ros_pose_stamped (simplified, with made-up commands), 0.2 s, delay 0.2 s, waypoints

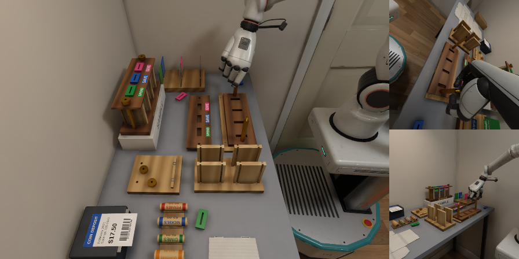R 530 -118 102, 16 -23 -96, 24 95 -19, 12, tips 24 43 154, 25 91 156, 9 62 105, -14 57 94, -30 55 85. Base. Camera 610 645 620, 9 -67 -73, -100 -9 -3
pose: {position: {x: 0.5302, y: -0.1176, z: 0.1022}, orientation: {x: 0.109, y: 0.984, z: -0.107, w: 0.095}}
gripper: {position: 0.0118}
thumb: {thumb_x: 0.0243, thumb_y: 0.0430, thumb_z: 0.1545}
index: {index_x: 0.0252, index_y: 0.0905, index_z: 0.1563}
middle: {middle_x: 0.0091, middle_y: 0.0616, middle_z: 0.1050}
ring: {ring_x: -0.0140, ring_y: 0.0574, ring_z: 0.0937}
little: {little_x: -0.0301, little_y: 0.0552, little_z: 0.0848}
base: {forward: 0.0000, left: 0.0000, turn_left: 0.000}

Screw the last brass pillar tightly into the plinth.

pose: {position: {x: 0.5305, y: -0.1183, z: 0.1023}, orientation: {x: 0.110, y: 0.984, z: -0.107, w: 0.095}}
gripper: {position: 0.0025}
thumb: {thumb_x: 0.0243, thumb_y: 0.0479, thumb_z: 0.1545}
index: {index_x: 0.0252, index_y: 0.0826, index_z: 0.1564}
middle: {middle_x: 0.0091, middle_y: 0.0619, middle_z: 0.1048}
ring: {ring_x: -0.0141, ring_y: 0.0577, ring_z: 0.0933}
little: {little_x: -0.0298, little_y: 0.0551, little_z: 0.0848}
base: {forward: 0.0005, left: 0.0000, turn_left: 0.000}
